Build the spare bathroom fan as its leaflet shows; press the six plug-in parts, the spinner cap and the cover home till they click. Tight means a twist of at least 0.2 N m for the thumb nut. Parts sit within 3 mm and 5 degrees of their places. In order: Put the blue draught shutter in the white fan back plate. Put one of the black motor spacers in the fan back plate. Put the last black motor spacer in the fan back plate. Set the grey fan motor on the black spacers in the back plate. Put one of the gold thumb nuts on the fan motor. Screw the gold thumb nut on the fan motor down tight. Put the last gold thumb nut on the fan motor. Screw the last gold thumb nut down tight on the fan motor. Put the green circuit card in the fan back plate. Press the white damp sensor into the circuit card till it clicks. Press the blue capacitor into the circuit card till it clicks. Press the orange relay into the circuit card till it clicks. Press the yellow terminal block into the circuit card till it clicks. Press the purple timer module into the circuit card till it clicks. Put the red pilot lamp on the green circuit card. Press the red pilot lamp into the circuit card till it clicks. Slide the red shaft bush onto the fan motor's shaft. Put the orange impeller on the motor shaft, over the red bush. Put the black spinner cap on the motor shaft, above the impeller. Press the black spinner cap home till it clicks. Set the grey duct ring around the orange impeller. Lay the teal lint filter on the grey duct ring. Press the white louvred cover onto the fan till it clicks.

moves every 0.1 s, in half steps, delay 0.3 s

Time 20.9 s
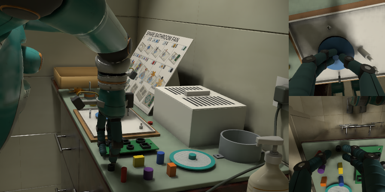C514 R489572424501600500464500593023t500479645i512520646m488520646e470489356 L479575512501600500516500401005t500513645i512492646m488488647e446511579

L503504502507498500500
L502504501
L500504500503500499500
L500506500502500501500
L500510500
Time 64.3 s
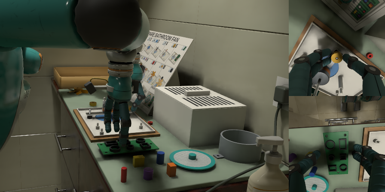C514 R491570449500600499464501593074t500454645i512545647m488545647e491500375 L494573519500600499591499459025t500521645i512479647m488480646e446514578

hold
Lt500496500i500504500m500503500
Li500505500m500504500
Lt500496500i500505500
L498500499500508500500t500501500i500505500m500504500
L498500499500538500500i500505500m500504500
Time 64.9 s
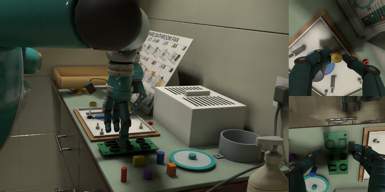C514 R491570449500600499464501593074t500454645i512545647m488545647e491500375 L494573519501600499595499467021t500520645i512481647m488482646e446514578

L500500500500574500500i500501500
L500500500500596500500i500499500m500504501
L501500498500604500500t500498499i500502499m500501500
L502500501501608498500t500492498i500507498m500504499
L502500501499608497500t500488496i500511496m500507496
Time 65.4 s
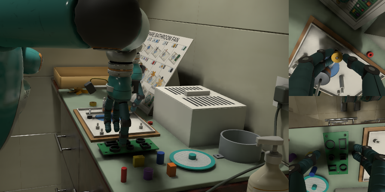C514 R491570449500600499464501593074t500454645i512545647m488545647e491500375 L493573519500600499570499429019t500521646i512485647m488486647e447513578

L500500500500608500500t500487496i500512496m500509496
L500500500500610500500m500510496
L500498500500610500500t500490496i500509497m500507497
L500498500500610500500t500489496m500509497
L500498500500610500500t500490496m500507497
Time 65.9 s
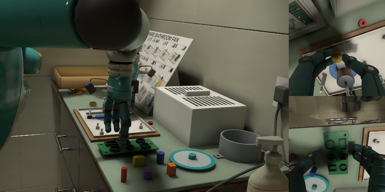C514 R491570449500600499464501593074t500454645i512545647m488545647e491500375 L493573519500600499468499405014t500518645i512487646m488487646e447512578

L500498500500608500500t500489496i500510497m500508497
L500498500500608500500t500488495i500510496m500509496
L501498498500610500500
L501498498498610499500t500489496i500509497m500508497
L500498500498608499500t500488495i500510496
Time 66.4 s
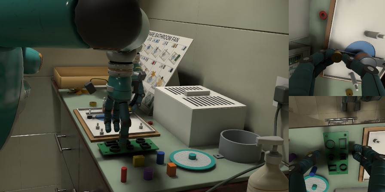C514 R491570449500600499464501593074t500454645i512545647m488545647e491500375 L493573519500600500406500466014t500518645i512487647m488487646e447511578

L500498500500602500500
L500498500500590500500t500489496i500509496
L500498500500554500500t500491497i500508497m500507498
L500498500500520500500t500492497i500507497m500506498
hold
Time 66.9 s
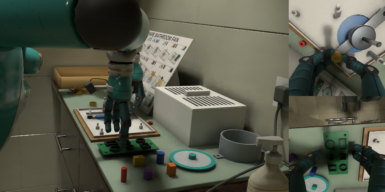C514 R491570449500600499464501593074t500454645i512545647m488545647e491499375 L494573519500600499417501556014t500518645i512487647m488487646e447511578

hold
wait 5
Lt500496499i500504499m500503499
L500498500500494500500t500499500i500501500m500501500
L500498500500464500500t500502500i500498500m500498500
L500498500500428500500t500503500i500497500m500497500e500494500
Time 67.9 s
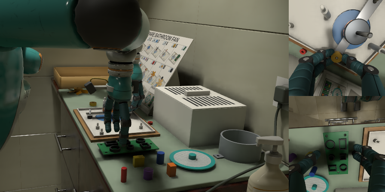C514 R491570449500600499464501593074t500454645i512545647m488545647e491500375 L494573519500600499422501563015t500518645i512486647m488487647e447511578

L500498500500404500500t500504500i500496500m500496500
L499500502500394500500
L499502502500392500500m500498500
L500500500502392501500t500499500i500497500m500497500
L500500500499390502500
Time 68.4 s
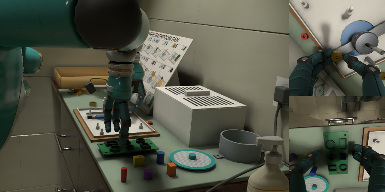C514 R491570449500600499464501593074t500454645i512545647m488545647e491499375 L494573519501600499400501503023t500523646i512482647m488483647e447510578

L500500500500392500500
L500500500500392500500
L499500497500392500500
L500500500500390500500
L500500500500392500500
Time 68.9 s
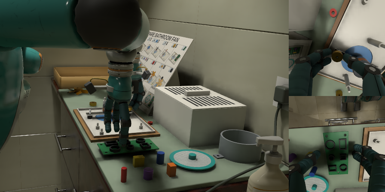C514 R491570449500600499464501593074t500454645i512545647m488545647e491499375 L494573519500600499443500418025t500522646i512480647m488480647e447512578

L500500500500392500500e500498500
L500500500500392500500
L500500500500390500500
L499502502499392502500
L500500500499398502500
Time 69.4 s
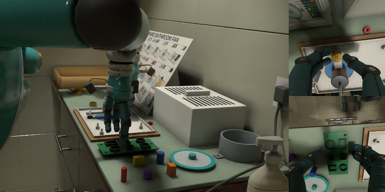C514 R491570449500600499464501593074t500454645i512545647m488545647e491499375 L494573519501600499548499412025t500522646i512479647m488480647e447512578

L500498500500410500500
L500498500500446500500
L500500500500480500500
hold
hold
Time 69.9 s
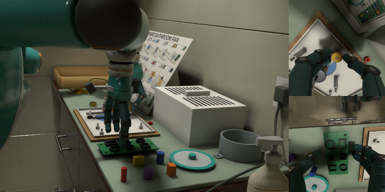C514 R491570449500600499464501593074t500454645i512545647m488545647e491499375 L493573519501600499594499465025t500522646i512479647m488480647e446514578

hold
hold
hold
L500502500
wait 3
Lt500495500i500506500m500506500
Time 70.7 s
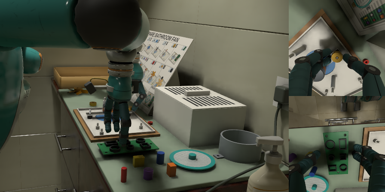C514 R491570449500600499464501593074t500454645i512545647m488545647e491499375 L493573519501600499594499467025t500522646i512479647m488480647e446514578

hold
Lt500499500i500506500m500506500
L500500500500506500500i500507499m500506499
L500500500500538500500t500498499i500502499m500502499
L500500500500572500500t500492497i500504498m500504498
L500500500500594500500t500487496i500507497m500506498
L500500500500606500500t500485494i500510496m500509496
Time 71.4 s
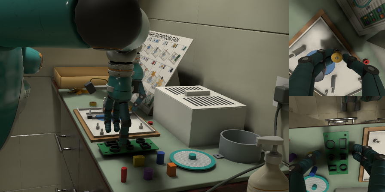C514 R491570449500600499464501593074t500454645i512545647m488545647e491499375 L493573519501600499590499456018t500521646i512485647m488486647e446514578

L500498500500608500500t500486495m500509497
L499498502500608500500
L499498502501610498500
L500498500501610498500
L500498500500608500500
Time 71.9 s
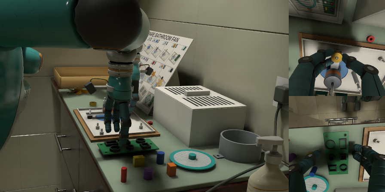C514 R491570449500600499464501593074t500454645i512545647m488545647e491499375 L494573519500600499528499404014t500518645i512486646m488487646e447513578

L500498500500608500500
L500498500498610499500
L500498500498610499500
L500498500500610500500
L500498500500608500500
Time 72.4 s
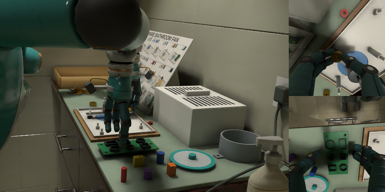C514 R491570449500600499464501593074t500454645i512545647m488545647e491499375 L493573519500600500434500425014t500517645i512486646m488487646e447512578

L500498500500608500500
L500498500500608500500
L501498498500602500500
L501498498500590500500
L501498498500556500500
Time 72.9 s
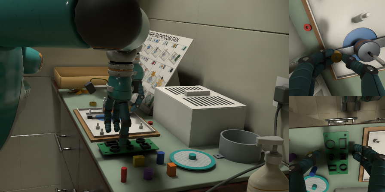C514 R491570449500600499464501593074t500454645i512545647m488545647e491499375 L493573519500600499403501526014t500517645i512486646m488487646e447511578

L500498500500520500500
hold
hold
hold
hold
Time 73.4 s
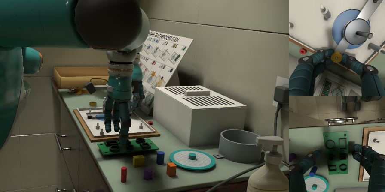C514 R491570449500600499464501593074t500454645i512545647m488545647e491499375 L494573519500600499423501564014t500517645i512486646m488487646e447510578

hold
L500496500
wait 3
Lt500494498i500505498m500505498
L500498500500494500500t500499500i500501500m500501500
L500498500500462500500t500501500i500498500m500498500
L500498500500428500500t500503500i500497500m500497500
L500498500500404500500t500503499i500496499m500496499e500496500
L497500501499396502500t500503500i500497500m500497500
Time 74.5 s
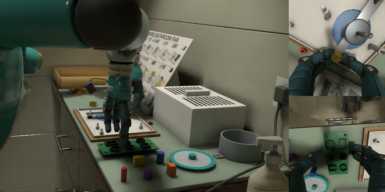C514 R491570449500600499464501593074t500454645i512545647m488545647e491499375 L494573519500600499416501554016t500519646i512485647m488485647e447510578

L499500502499392502500t500502500i500498500
L500502500500392500500t500501500i500498500m500497500
L501500498500390500500t500499500i500498500
L498500499500392500500t500499500
L500500500500390500500
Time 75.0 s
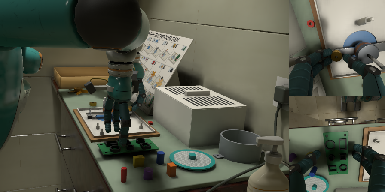C514 R491570449500600499464501593074t500454645i512545647m488545647e491499375 L494573519500600499411500455024t500522646i512481646m488481647e447511578

L500500500500390500500
L500500500500392500500
L500500500500392500500e502498501
L500500500499392502500
L499500502499390502500
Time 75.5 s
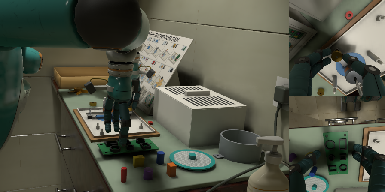C514 R491570449500600499464501593074t500454645i512545647m488545647e491499375 L494573519501600499480499402025t500522646i512480647m488480646e447512578

L500498500502390501500
L500502500502392501500
L500502500500398500500
L500500500500410500500
L500498500500444500500
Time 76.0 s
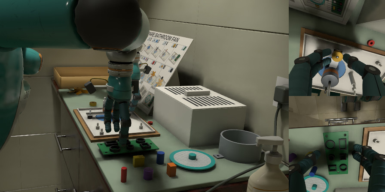C514 R491570449500600499464501593074t500454645i512545647m488545647e491500375 L493573519500600499578499437025t500522646i512480647m488480646e447513578

L500500500
hold
L500500500500500500500
hold
Li500504500m500504500
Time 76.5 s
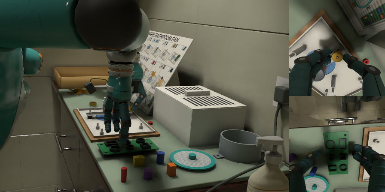C514 R491570449500600499464501593074t500454645i512545647m488545647e491500375 L493573519501600499594499467025t500522646i512480647m488480646e447514578

Li500505500m500505500
L502500501
Li500505500m500505500
L500500500500506500500i500505500m500505500
L501500498500538500500i500505500m500505500
L501500498500574500500t500497499i500502499m500501499
L501500498500596500500t500492498i500505498m500504498
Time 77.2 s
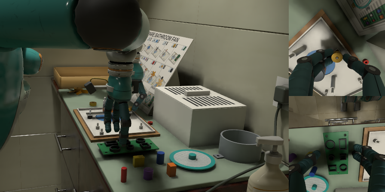C514 R491570449500600499464501593074t500454645i512545647m488545647e491500375 L494573519500600499594499465019t500522646i512485647m488485647e447514578

L502500501500604500500t500488496i500508496m500507497
L502500501500608500500
L502500501498608499500t500493497i500507497
L500500500498610499500t500492497i500508497m500507497
L500500500500610500500t500490497i500509497m500508497
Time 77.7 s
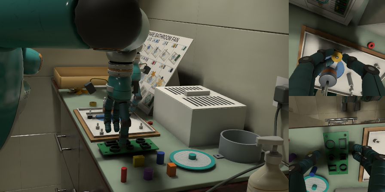C514 R491570449500600499464501593074t500454645i512545647m488545647e491500375 L494573519500600500537500407015t500518645i512486646m488487646e447513578

L500500500501608498500t500489496
L500500500500608500500
L500498500500610500500t500490496
L500500500500608500500
L500500500498610499500
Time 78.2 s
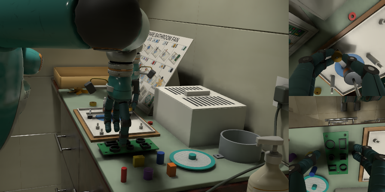C514 R491570449500600499464501593074t500454645i512545647m488545647e491500375 L494573519500600499441500419014t500518645i512487646m488488646e447512578

L500498500500610500500
L500500500500610500500
L500500500500608500500e500490500
L498498499500602500500
L498498499500590500500
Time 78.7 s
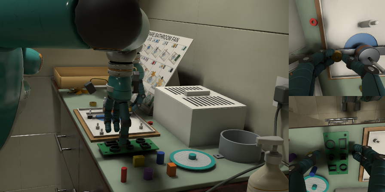C514 R491570449500600499464501593074t500454645i512545647m488545647e491500375 L494573519500600500400500496014t500518645i512486647m488488646e447511578

L500500500500556500500
hold
hold
L498498499500500500500
hold
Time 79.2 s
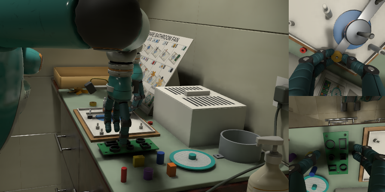C514 R491570449500600499464501593074t500454645i512545647m488545647e491500375 L494573519500600499423501564014t500518645i512486647m488487646e447510578

Lt500492497i500507497m500506497
Lt500497499i500502499m500502499
L500500500500494500500t500501500i500499500m500499500
L500500500500462500500t500502500i500498500m500498500
L500500500500428500500t500503500i500497500m500497500
L500500500500406500500t500503500
L500500500499396502500i500498500
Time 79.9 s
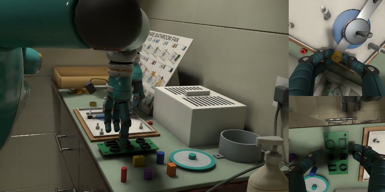C514 R491570449500600499464501593074t500454645i512545647m488545647e491500375 L494573519501600499416501554017t500520645i512485647m488486646e447510578

L500500500499392502500
L500500500500390500500t500499500i500498500m500498500
L500500500500392500500t500498500i500497500m500497500
L500500500500392500500t500499500m500496500
L500500500500392500500e501496498
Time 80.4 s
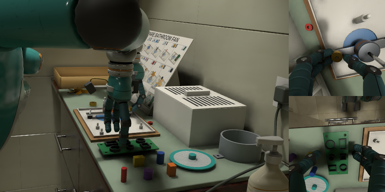C514 R491570449500600499464501593074t500454645i512545647m488545647e491500375 L494573519500600499404500474023t500523645i512482647m488484646e447511578

L500500500500390500500
L500498500500390500500
L500500500499390502500
L500500500500392500500
L500500500502392501500
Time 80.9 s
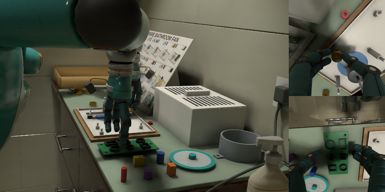C514 R491570449500600499464501593074t500454645i512545647m488545647e491499375 L494573519501600499480499402025t500522645i512480647m488480646e447511578

L500500500502392501500
L500500500500394500500
L500502500500398500500
L499500502500410500500
L500500500500444500500
